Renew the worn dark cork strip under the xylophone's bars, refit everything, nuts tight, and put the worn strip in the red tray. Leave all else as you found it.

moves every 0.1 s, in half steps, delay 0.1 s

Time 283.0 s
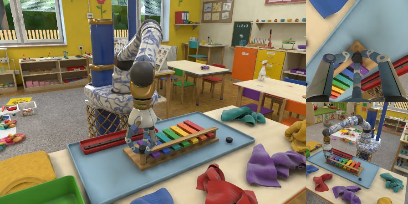C520 R490597404500600500440500580024t500480646i517510647m482510647e495509480

R500500500500564500500
hold
hold
hold
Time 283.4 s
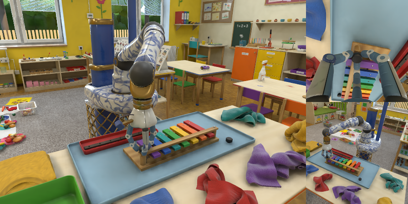C520 R490597404500600500474500597024t500480646i517510647m482510647e496511481

hold
Rt500504499i494496498m505496498
R500502500500492500500t500501499i498499499m502499499
R500502500500474500500t500499500i501500500m499500500
R500502500500454500500t500499500i501501500m499501500
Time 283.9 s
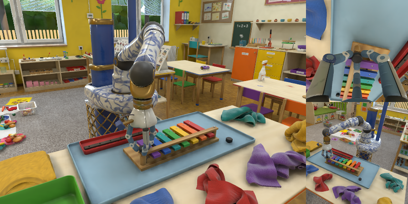C520 R490597404500600500465500594026t500480646i517511647m481510647e496510481

R500502500500424500500t500498500i502500500m499501500
R500502500500400500500t500497500i502501500m498502500
R500502500500392500500t500497500i503501500m497502500
R500502500500388500500
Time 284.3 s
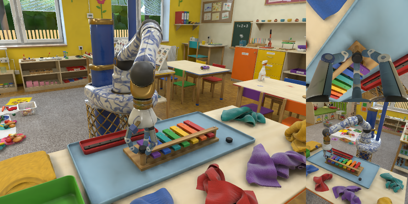C520 R490597404500600500415500553031t500477647i520512647m479511647e492508480

R500500500500388500500m499501500
R500502500500388500500t500499500
R499502502500388500500
R499502502500388500500
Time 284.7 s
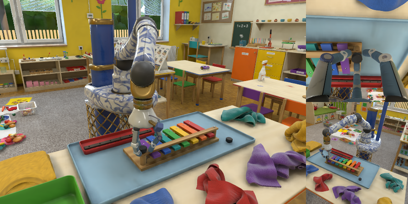C520 R490597404500600500404500472034t500475647i521512647m478512647e487505479

R500502500502390501500
R500502500502388501500e481494497
R500502500500386500500
R499502502500388500500
